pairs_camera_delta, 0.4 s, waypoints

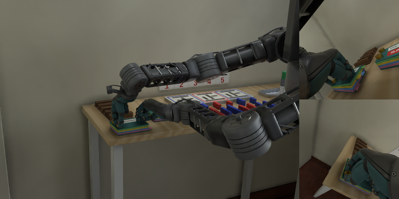R -111 86 1367, -3 95 29, -37 -29 89, 12, tips 17 33 124, 23 60 124, 6 61 125, -11 43 56. L -32 76 1422, -59 59 55, 62 77 -15, 0, tips 16 -48 122, 25 -50 126, 7 -51 126, -10 -41 62. Base. Camera 541, 2 -95 -30

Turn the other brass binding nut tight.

R: position x=+2 y=-1 z=+1 rotation rx=+0.4 ry=-13.8 rz=-5.3 grip=+11 thumb thumb_x=+0 thumb_y=-6 thumb_z=+0 index index_x=+0 index_y=+6 index_z=+0 middle middle_x=+0 middle_y=+5 middle_z=+0 ring ring_x=+0 ring_y=+0 ring_z=+0 | L: position x=+0 y=+6 z=+1 rotation rx=-0.3 ry=-0.1 rz=-0.5 thumb thumb_x=+0 thumb_y=+0 thumb_z=+0 index index_x=-3 index_y=+7 index_z=-2 middle middle_x=+0 middle_y=+6 middle_z=-2 ring ring_x=+0 ring_y=+0 ring_z=+0 | base forward=+0 left=+0 turn_left=+0.0
